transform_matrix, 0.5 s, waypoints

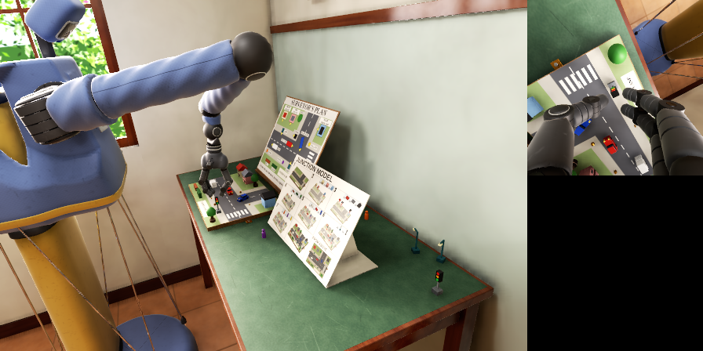R 504 6 115, -11 0 -99, -88 46 9, 21, tips 0 -23 177, 15 21 178, -15 21 178. Base. Camera 384 -1256 702, 23 89 -39, 95 -29 -10
matrix: -0.458 -0.882 -0.106 0.504 -0.887 0.461 -0.003 0.006 0.051 0.092 -0.994 0.115; gripper: 0.021; thumb: 0.000 -0.023 0.177; index: 0.015 0.021 0.178; middle: -0.015 0.021 0.178
base: 0.000 0.000 0.000

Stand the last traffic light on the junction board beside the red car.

matrix: -0.461 -0.888 -0.005 0.500 -0.888 0.461 0.003 0.008 0.000 0.006 -1.000 0.153; thumb: 0.000 -0.022 0.177; index: 0.015 0.022 0.178; middle: -0.015 0.020 0.178
base: -0.001 0.000 0.000
